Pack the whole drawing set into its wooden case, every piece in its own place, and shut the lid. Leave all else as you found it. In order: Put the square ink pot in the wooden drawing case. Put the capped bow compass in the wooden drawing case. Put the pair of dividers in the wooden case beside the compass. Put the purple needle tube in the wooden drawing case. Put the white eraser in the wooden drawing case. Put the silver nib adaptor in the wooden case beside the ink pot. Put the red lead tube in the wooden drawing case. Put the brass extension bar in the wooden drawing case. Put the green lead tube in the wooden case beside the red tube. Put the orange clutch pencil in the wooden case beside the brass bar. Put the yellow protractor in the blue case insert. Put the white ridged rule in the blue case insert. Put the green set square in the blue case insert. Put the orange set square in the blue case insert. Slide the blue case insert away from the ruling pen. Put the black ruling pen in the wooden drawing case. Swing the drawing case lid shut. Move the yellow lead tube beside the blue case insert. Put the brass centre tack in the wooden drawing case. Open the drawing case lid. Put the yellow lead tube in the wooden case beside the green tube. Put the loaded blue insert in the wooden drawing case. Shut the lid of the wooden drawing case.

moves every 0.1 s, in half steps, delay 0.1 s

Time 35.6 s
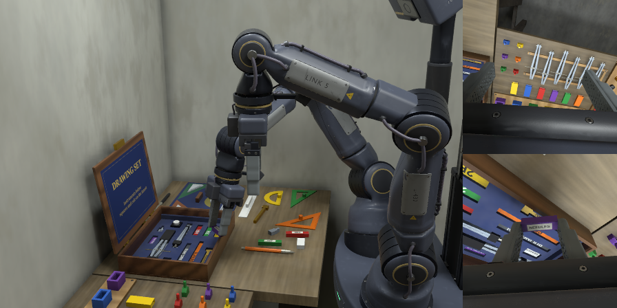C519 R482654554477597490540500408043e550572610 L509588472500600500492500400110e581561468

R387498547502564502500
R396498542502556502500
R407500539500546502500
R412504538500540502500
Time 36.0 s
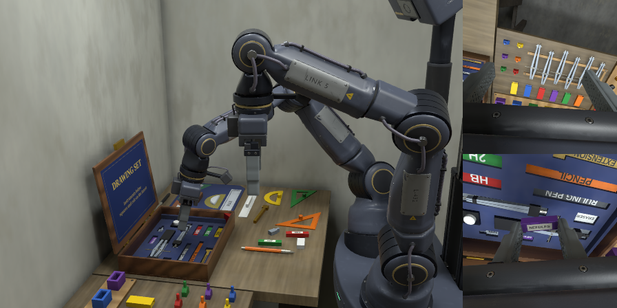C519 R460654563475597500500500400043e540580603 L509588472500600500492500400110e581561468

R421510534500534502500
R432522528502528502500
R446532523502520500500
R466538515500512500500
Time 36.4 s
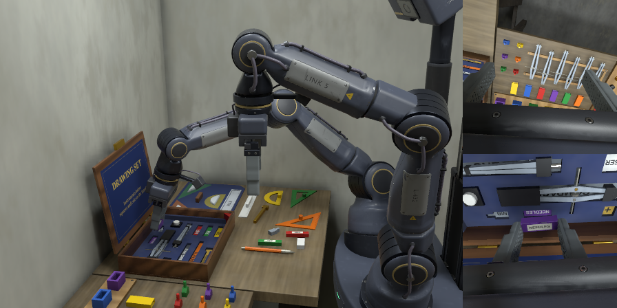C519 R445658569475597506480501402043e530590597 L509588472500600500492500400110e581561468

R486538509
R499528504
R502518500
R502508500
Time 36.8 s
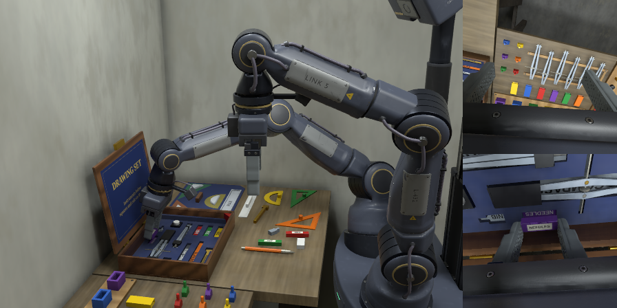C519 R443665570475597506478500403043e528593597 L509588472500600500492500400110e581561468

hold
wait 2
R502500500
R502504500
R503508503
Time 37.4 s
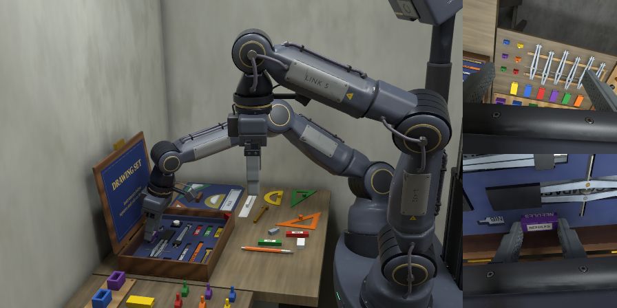C519 R443666569475597506478500403043e528593597 L509588472500600500492500400110e581561468

R503510503
R502508502
R502506500
R502502500500498502500
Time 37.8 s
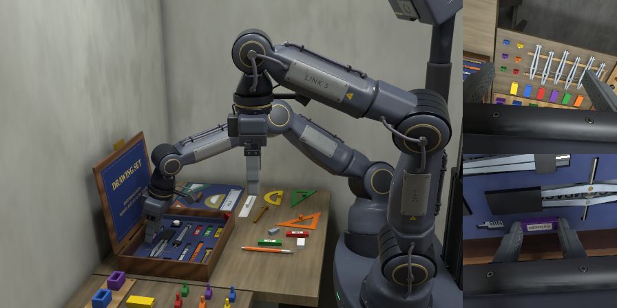C519 R443668570475597506478500403043e528594597 L509588472500600500492500400110e581561468

hold
R502500500500500500500
hold
hold
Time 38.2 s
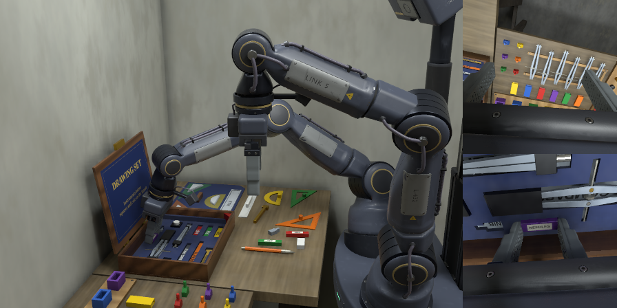C519 R443668570475597506478500402043e528593597 L509588472500600500492500400110e581561468

R502500500500500500510
R502500500500500500506
hold
hold
R502498500
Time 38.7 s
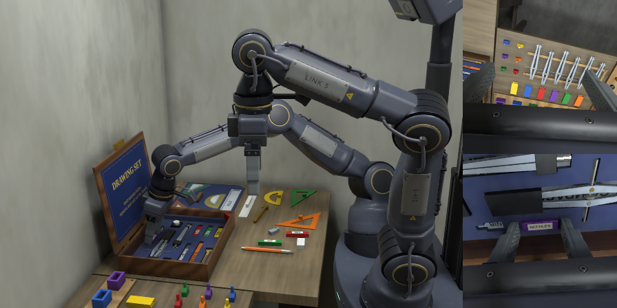C519 R443668570475597506478500402049e528593597 L509588472500600500492500400110e581561468

R502486500
R504468501
R516444500500506500500
R535436500498514498485
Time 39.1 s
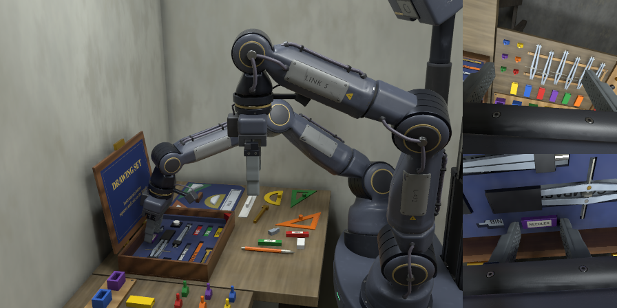C519 R443664570475597506478500403049e529591597 L509588472500600500492500400110e581561468

R562450495497524493500e535456510
R590472493498532491500e544450514
R608492493496540489500
R619498492494548488500
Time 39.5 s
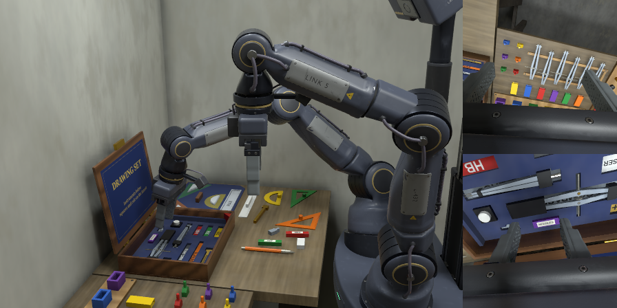C519 R458656568480598509460500408037e539580599 L509588472500600500492500400110e581561468

R625504491490556488500
R632506488489564485500
R636506489487568485500
R634506489485570486500
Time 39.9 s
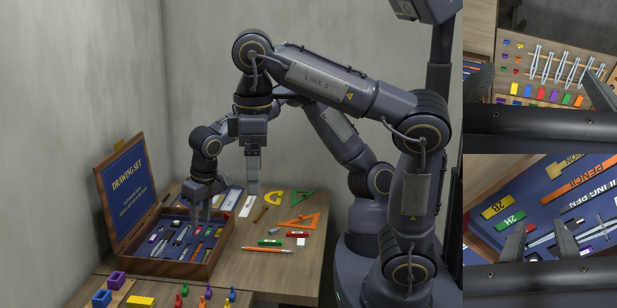C519 R480656566491599508431499428034e548573601 L509588472500600500492500400110e581561468

R629506490484568490500
R625506491485564493500
R623506491485558495500
R623506489485556495500
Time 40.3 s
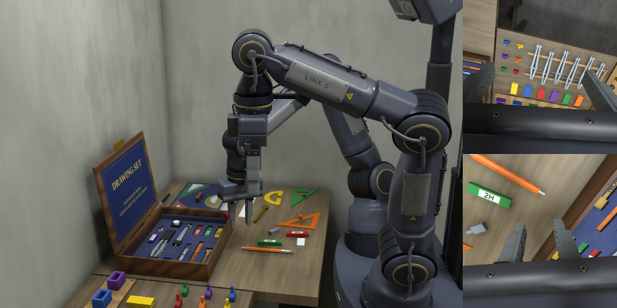C519 R509658564500600498404499473034e568563607 L509588472500600500492500400110e580561468

R619506490486550497500
R610506492488542499500
R596506493490534500500
R575504494494524499500
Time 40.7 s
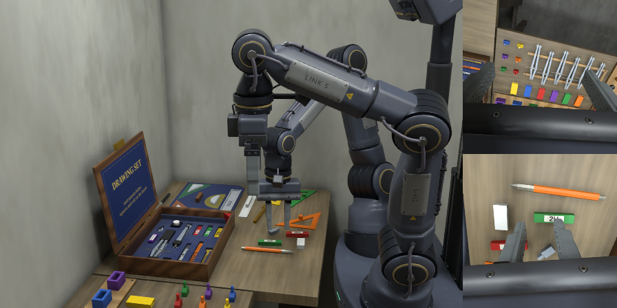C519 R533659562499599489400499506034e584559614 L509588472500600500492500400110e580561468

R552506495496514499500
R533508499498506500500
R516506500
hold
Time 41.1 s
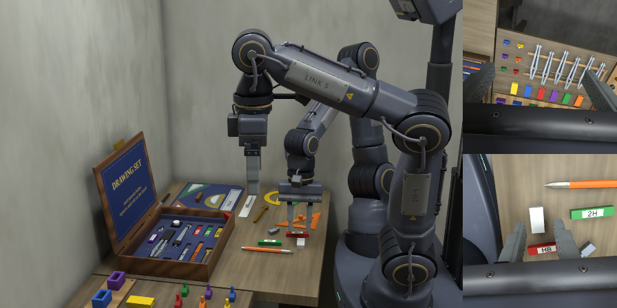C519 R543661561498599487401500516034e588559617 L509588472500600500492500400110e580561468

hold
hold
R502512500
R502526500
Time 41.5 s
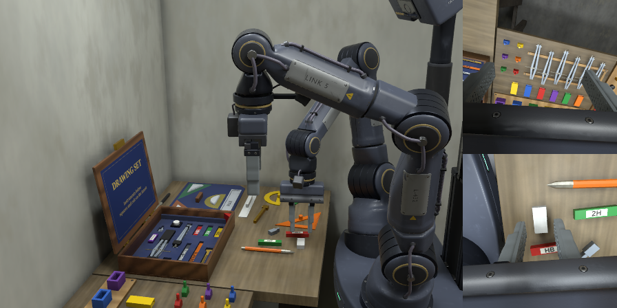C519 R543661561498599487401500515034e588559617 L509588472500600500492500400110e580561468

R502536500
R500534500
R502528500
R502518500
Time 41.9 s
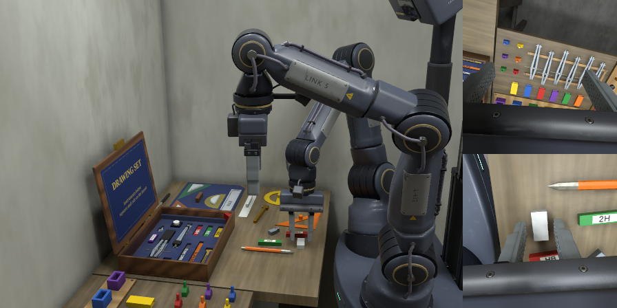C519 R543668561498599487401500515034e584559614 L509588472500600500492500400110e580561468

hold
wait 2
R502500500500500500478
hold
hold
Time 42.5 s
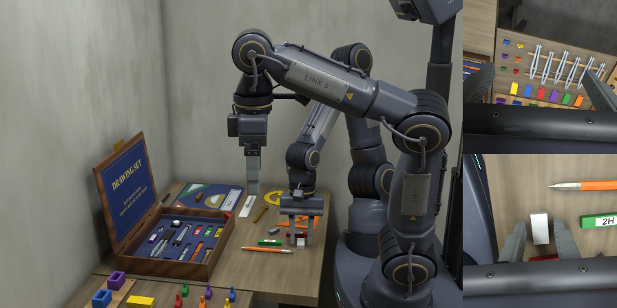C519 R543670561498599487401500515034e582559613 L509588472500600500492500400110e580561468

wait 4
R502498500500500500492
hold
hold
R502484500
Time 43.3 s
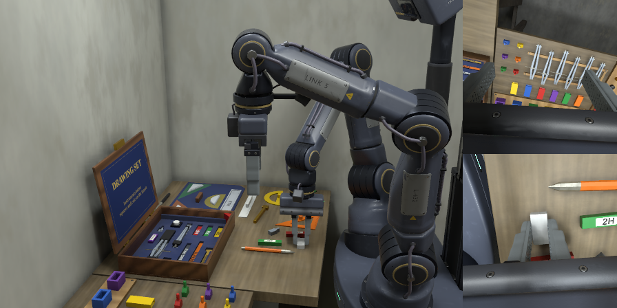C519 R543670561498599487401500515019e582559613 L509588472500600500492500400110e580561468

R500468500
R490444498
R475428494
R442436485500502500500
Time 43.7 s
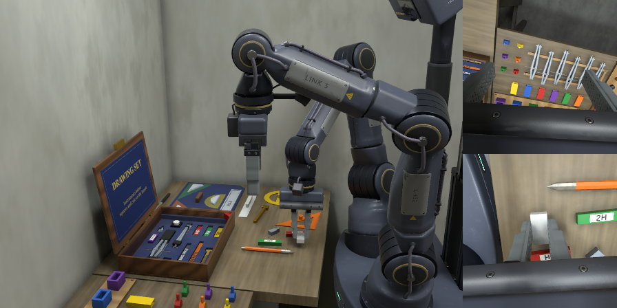C519 R541662560498599487401500515019e587559616 L509588472500600500492500400110e580561468

R409458478
R385482472500504500500
R381494472
R379498471500502502500e408522455
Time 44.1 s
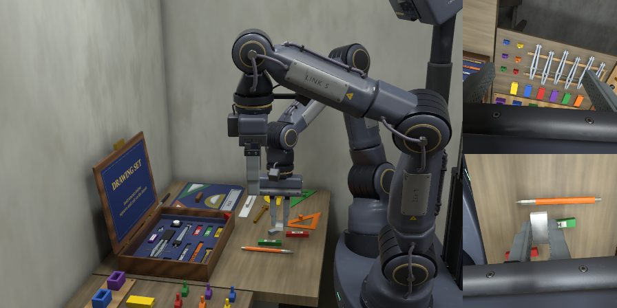C519 R522654556499599487402501517019e573561608 L509588472500600500492500400110e580561468

R383500472500502502500
R387500473500504502500
R393500474
R401498476500502502500
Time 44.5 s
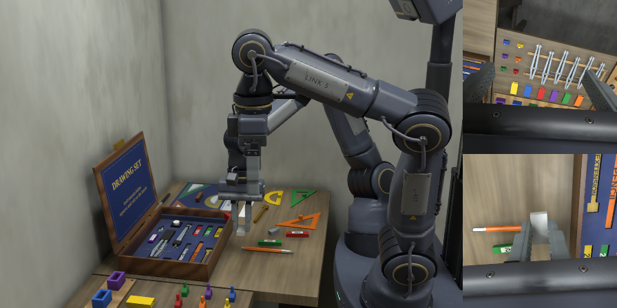C519 R501654550498599487402501519019e560565601 L509588472500600500492500400110e581561468

R409498478500502502500
R412500480
R420500482500502500500
R426500482
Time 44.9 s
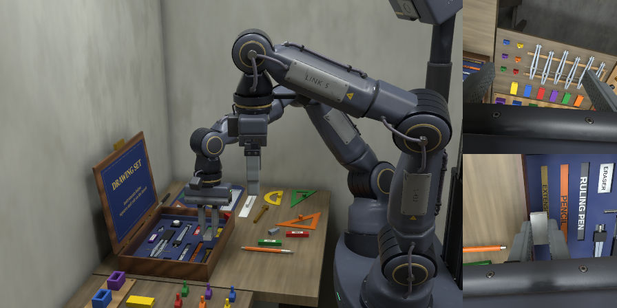C519 R479654545498599487402501520019e543576591 L509588472500600500492500400110e581561468

R430500482500502502500
R432504485500502502500
R438508486
R445522488
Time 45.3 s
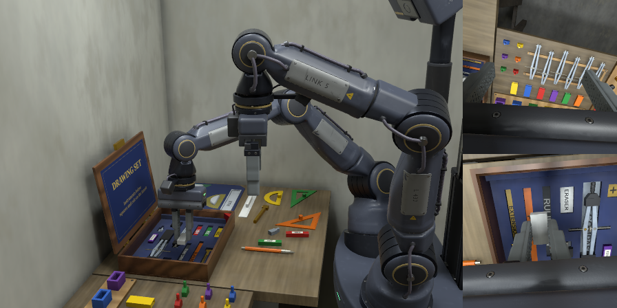C519 R464655541498599487402501521019e533588584 L509588472500600500492500400110e581561468

R455532490
R471540493500502502500
R488536497
R498528502
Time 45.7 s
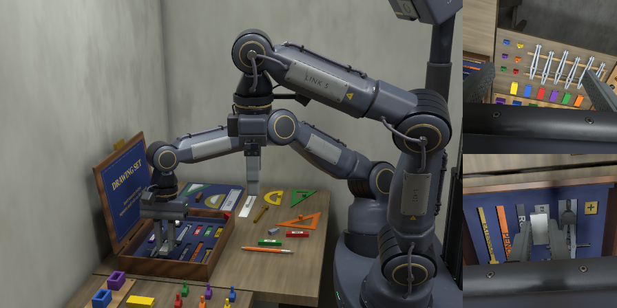C519 R456662539498599487402500522019e528596580 L509588472500600500492500400110e581561468

R502518502
R502510502
hold
hold
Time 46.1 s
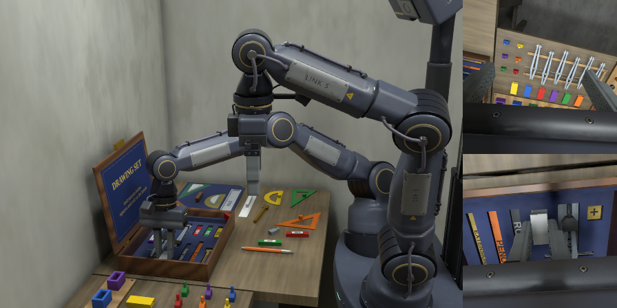C519 R455666539497599487403500522019e527597580 L509588472500600500492500400110e581561468

hold
R502500500
R502504498
R504508499
R504508501
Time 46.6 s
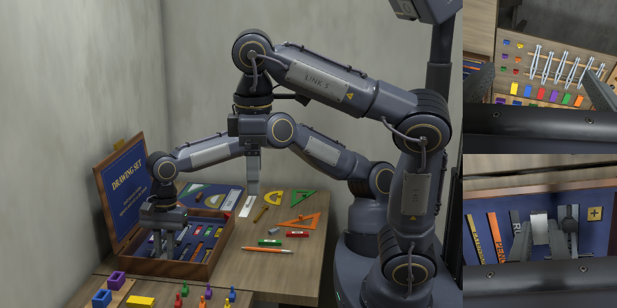C519 R455667539497599487403500522019e527597580 L509588472500600500492500400110e581561468

R502506502
R502506502
hold
hold
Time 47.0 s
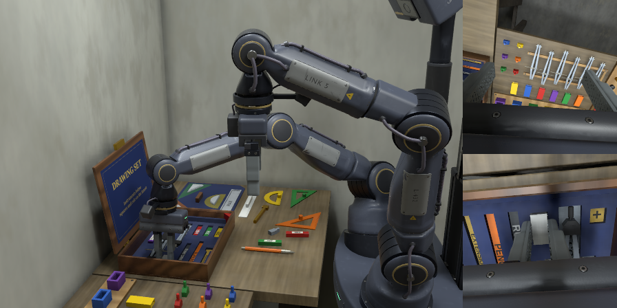C519 R455668539497599487403500522019e527597580 L509588472500600500492500400110e581561468

hold
R502498500500500500510
R502498500500500500506
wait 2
R502500502
hold
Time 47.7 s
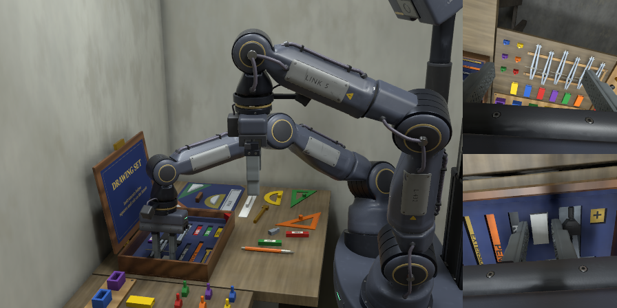C519 R455668539497599487403500522025e527597580 L509588472500600500492500400110e581561468

R502492502
R502480502
R507458504500498500500
R518440510502494498500
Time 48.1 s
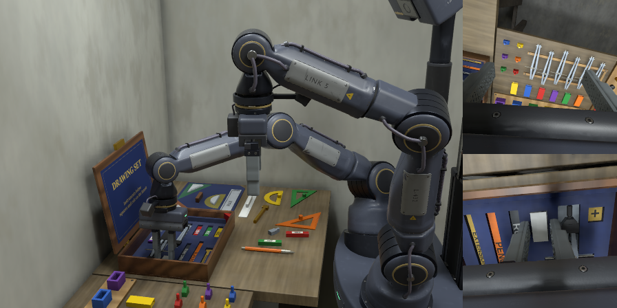C519 R456664539498599487402500522025e528596580 L509588472500600500492500400110e581561468

R533438520504490499500
R549454529506486499500
R560474534508482500523e537446537
R565486537509480498500e539450537
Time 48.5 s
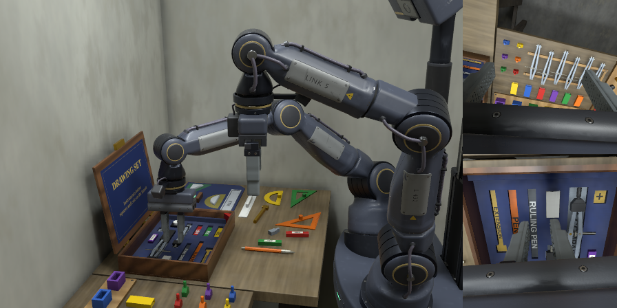C519 R463655543499600490401500514025e532589583 L509588472500600500492500400110e581561468

R571492540511478498500
R572496543513476499500
R576498544512472501500
R578498546514470501500
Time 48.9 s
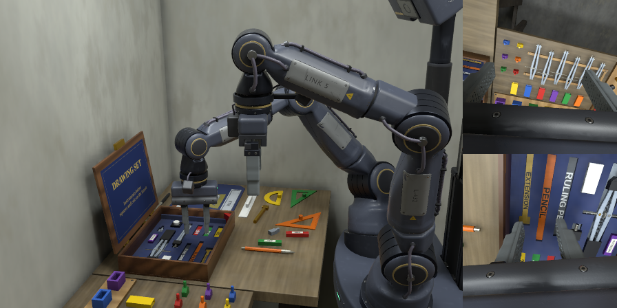C519 R479654553500600499400500495048e544575592 L509588472500600500492500400110e581561468

R582498547514468501500
R582498547516468502500
R584498547516468503500
R586498548516468503500
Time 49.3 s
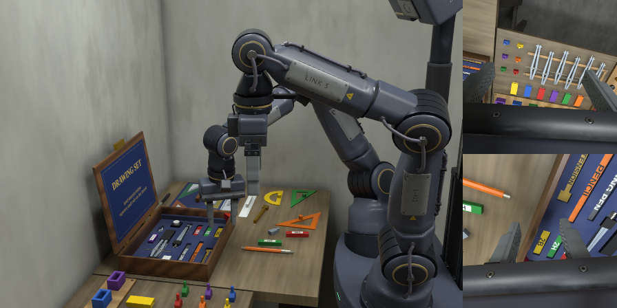C519 R495654562497599510404500473048e557567598 L509588472500600500492500400110e581561468

R587498550514468503500
R585500550513470505500
R587500550513472505500
R589502551511474505500
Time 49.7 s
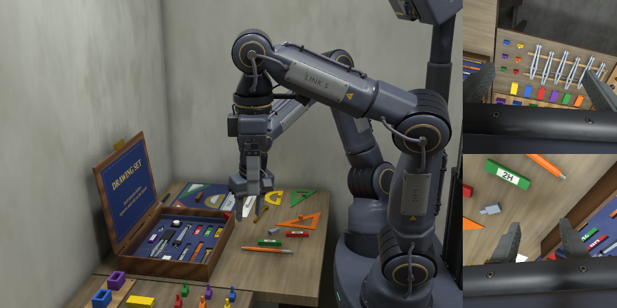C519 R513654572490598518412500452048e572561607 L509588472500600500492500400110e580561468

R578510544507480504500
R562522536505486503500
R540528523504492501500
R522526511
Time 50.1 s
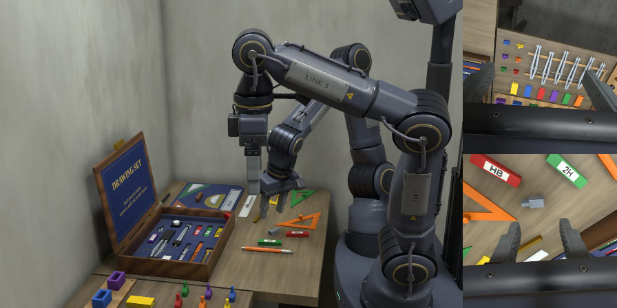C519 R526658580485597521419500442048e582559613 L509588472500600500492500400110e580561468

R509518504
R502508500500500500500
hold
hold
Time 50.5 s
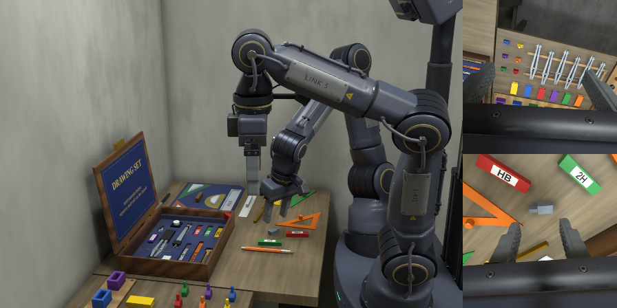C519 R527661580485597521419500442048e581559613 L509588472500600500492500400110e580561468

hold
R502514500
R500528500
R500536502
R500534502500502502500
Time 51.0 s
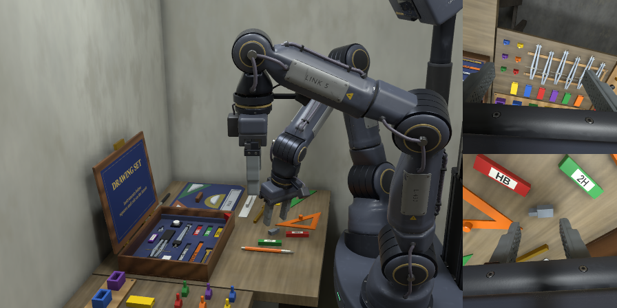C519 R526664580485597521419501442048e578560611 L509588472500600500492500400110e580561468

R502528500
R502516500
R502508500
hold
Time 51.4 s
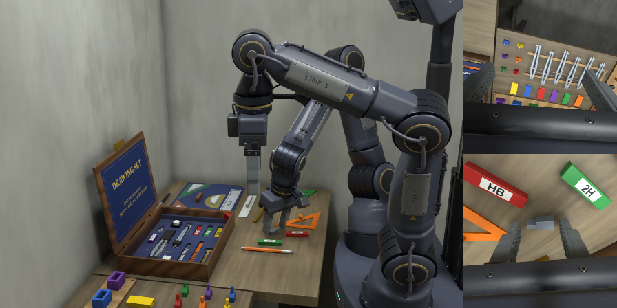C519 R526669580485597521418500442048e576560609 L509588472500600500492500400110e580561468

hold
R502498500500500500478
hold
hold
hold
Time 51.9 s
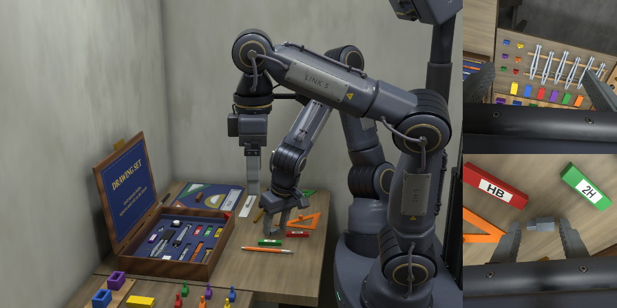C519 R526670580485597521418500442033e576560609 L509588472500600500492500400110e580561468

hold
hold
R500498500500500500492
hold
hold
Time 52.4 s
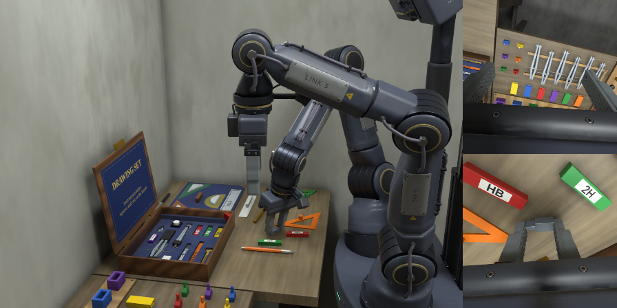C519 R526670580485597521418500442033e576560609 L509588472500600500492500400110e580561468

hold
R502486502
R500468502500498500500
R492446500500496500500
R477432501500492500500
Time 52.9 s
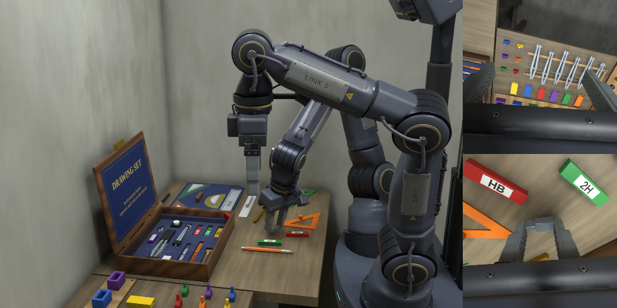C519 R526667580485597521419500442033e577560610 L509588472500600500492500400110e580561468

R444440504500486500500
R412458507500478500500
R387478510500472500500
R377490509500466502500
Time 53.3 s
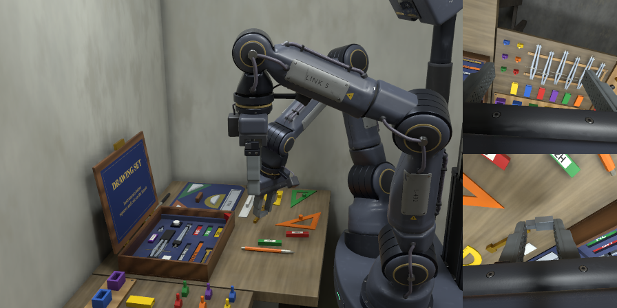C519 R512655581483597519426500432033e575561611 L509588472500600500492500400110e580561468

R375498509500464502500e424524491
R373500509502462502500
R375500509500462502500
R384500507500464502500
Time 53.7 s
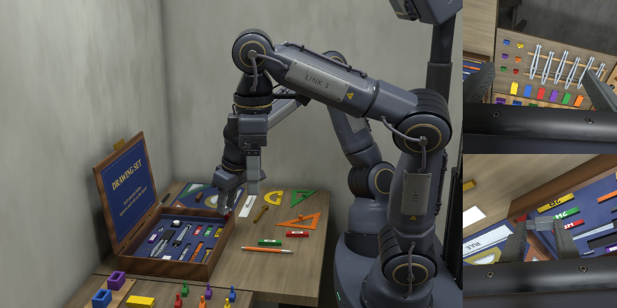C519 R486654583479597514446501416033e559567610 L509588472500600500492500400110e581561468

R390498508500466502500
R398500506500470502500
R405502505500474502500
R408508506500478502500
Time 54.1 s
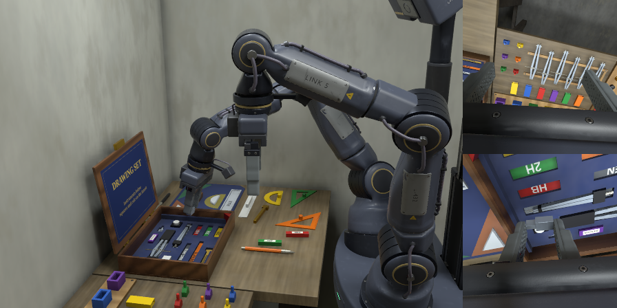C519 R464654584476597509466500406033e545576608 L509588472500600500492500400110e581561468

R421520505500484502500
R435532506500488502500
R460538503502492500500
R483536502
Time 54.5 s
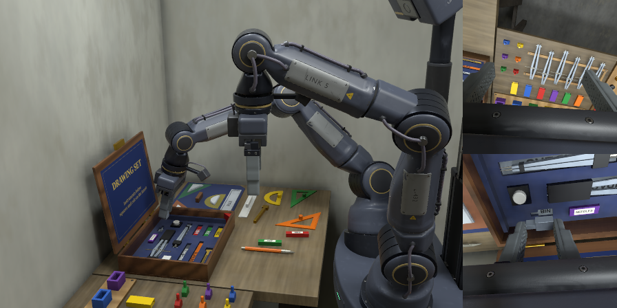C519 R448659585475597506477500403033e534586607 L509588472500600500492500400110e581561468

R496528499500498502500
R500522500
R502510500
hold
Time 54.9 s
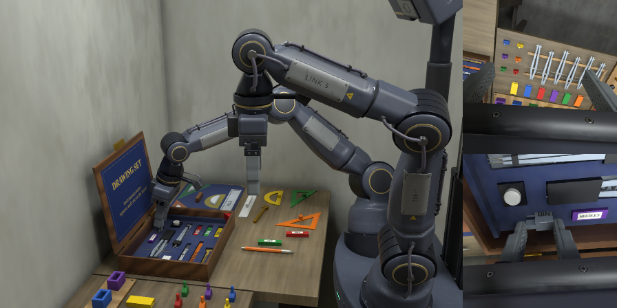C519 R447665585475597506478500402033e533587607 L509588472500600500492500400110e581561468

hold
hold
R502500500498502491500
R502504502497502485500
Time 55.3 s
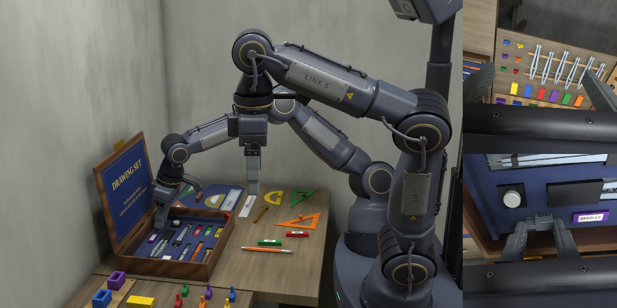C519 R447665585477597505478500402033e532588606 L509588472500600500492500400110e581561468

R502508502499502487500
R502508500
R502508500
R502506500
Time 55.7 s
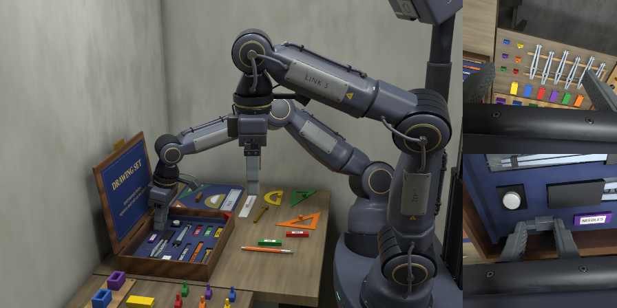C519 R447667585482598505477501403033e530591606 L509588472500600500492500400110e581561468

hold
hold
R502500500500500500510
R502500500500500500506
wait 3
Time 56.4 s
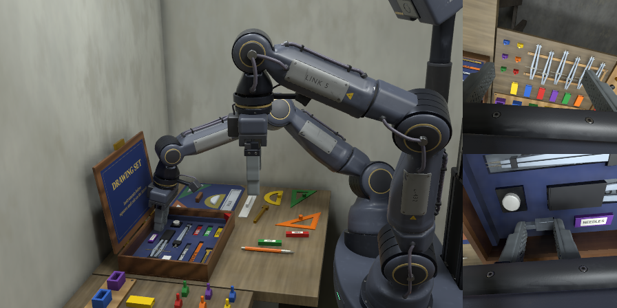C519 R447668585482598505477501403035e530591606 L509588472500600500492500400110e581561468

hold
R502490500
R502476500
R508456500
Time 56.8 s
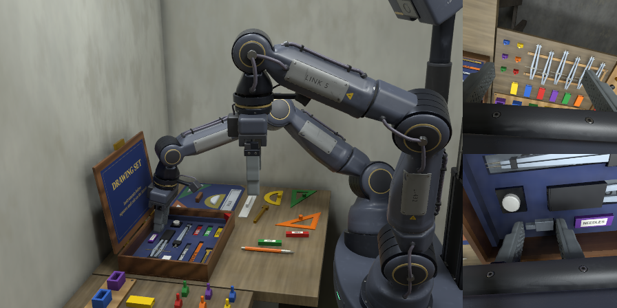C519 R447667585482598505477501403039e530591606 L509588472500600500492500400110e581561468

R525440499498498500500
R546442496498498498489
R569460493498498498500e548454523
R586484490499496496500e554452526
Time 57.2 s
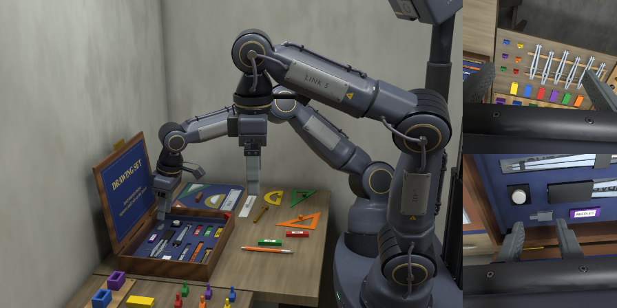C519 R453656585483598504478500402038e538582608 L509588472500600500492500400110e581561468

R594496492499496496500e556454527
R601500490499496494500
R607504489499494494500
R609506487498494491500
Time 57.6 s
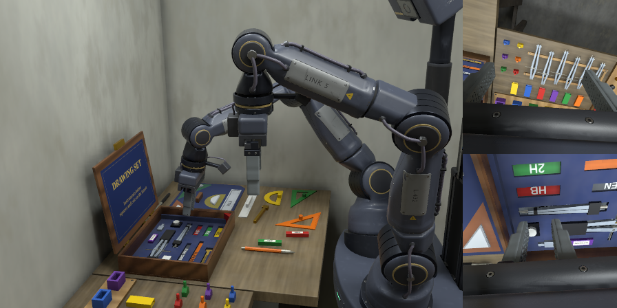C519 R472656583486599503481500402028e550573613 L509588472500600500492500400110e581561468

R620506488498494491500
R628506487498492491500
R630506486498492491500
R630506486498492489500
